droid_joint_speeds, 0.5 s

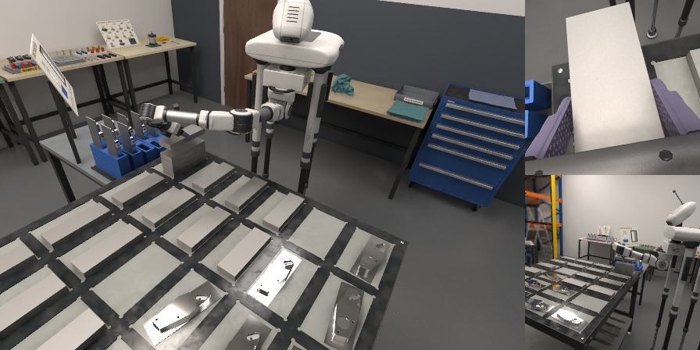R joints 6 100 92 71 39 110 110, 556 -374 168, -68 18 -71, 25 97 1, 75. Torso joints 676. Base. Camera 1589 329 820, -78 -23 -58, -32 94 6

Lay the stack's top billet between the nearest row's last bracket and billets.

[-0.52, 0.04, 0.01, 0.45, -0.11, -0.35, -0.27, 0.41, -0.002, 0.000, 0.000, 0.000]
